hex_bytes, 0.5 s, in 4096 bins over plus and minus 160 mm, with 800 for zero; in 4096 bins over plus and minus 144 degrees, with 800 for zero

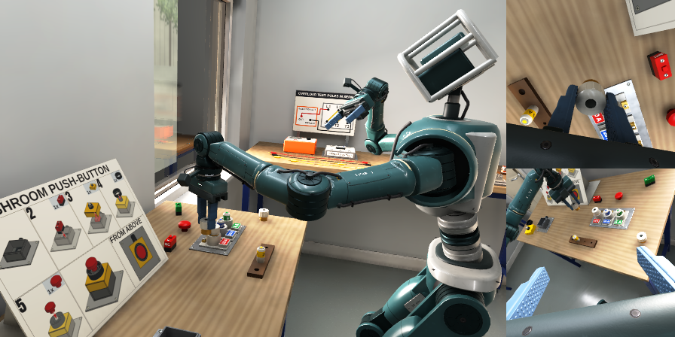R 293 150 1239, -68 56 -47, -35 32 88, 110. L -99 391 917, 0 100 0, -65 0 76, 33. Base. Camera 506, 1 25 97, 100 -6 0

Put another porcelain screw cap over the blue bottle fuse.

800800800800800800000380B8B8138017FF649C5C800800800
